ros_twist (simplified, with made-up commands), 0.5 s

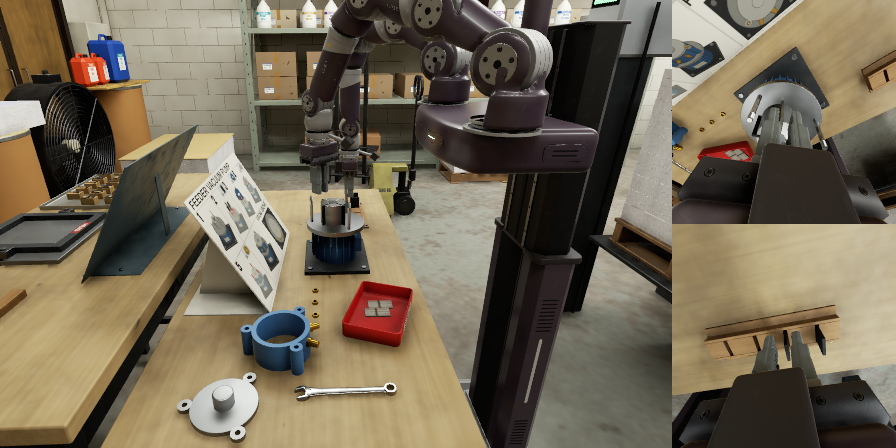R 291 -429 79, 0 -1 -100, 1 -100 1, 20. L 388 -133 194, 0 0 -100, -71 -71 0, 14. Base. Camera 373 892 534, -2 -92 -40, -100 3 -1

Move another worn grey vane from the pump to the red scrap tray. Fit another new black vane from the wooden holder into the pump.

right_twist: {linear: {x: 0.002, y: -0.001, z: -0.037}, angular: {x: 0.00, y: 0.00, z: 0.00}}
right_gripper: {position: 0.020}
left_twist: {linear: {x: 0.000, y: 0.002, z: -0.053}, angular: {x: 0.00, y: 0.00, z: 0.01}}
left_gripper: {position: 0.014}
cmd_vel: {linear: {x: 0.000, y: 0.000}, angular: {z: 0.000}}
